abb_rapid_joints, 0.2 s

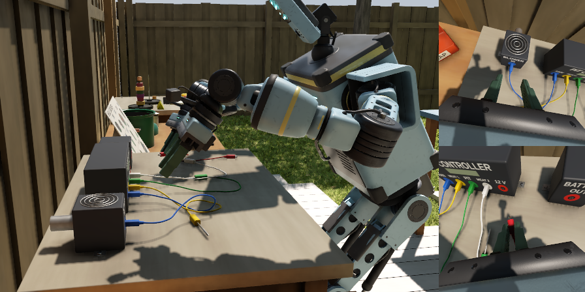R joints 103 18 -70 94 -132 77 46, 624 4 928, 55 28 -78, 43 -90 -2, 12. L joints 106 64 -59 90 -111 74 23, 648 452 1010, 62 0 -79, 0 -100 -1, 40. Torso joints 372. Base. Camera 688 1341 1281, -17 -96 -25, -99 17 0
T_ROB_R: MoveAbsJ [103.1,18.1,-70.5,93.9,-131.5,76.7,45.7], vmax, fine, tool0;
T_ROB_R: g_MoveTo 11.8;
T_ROB_L: MoveAbsJ [106.0,63.7,-58.8,89.7,-111.3,73.8,22.7], vmax, fine, tool0;
T_ROB_L: g_MoveTo 39.8;
Set_torso [371.8];
Set_base [0.0,0.0,0.0];

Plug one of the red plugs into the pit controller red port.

T_ROB_R: MoveAbsJ [104.2,11.3,-71.5,86.7,-136.7,80.2,54.0], vmax, fine, tool0;
T_ROB_R: g_MoveTo 0.3;
T_ROB_L: MoveAbsJ [106.0,63.7,-58.8,89.6,-111.2,73.8,22.6], vmax, fine, tool0;
Set_base [0.2,0.0,0.0];
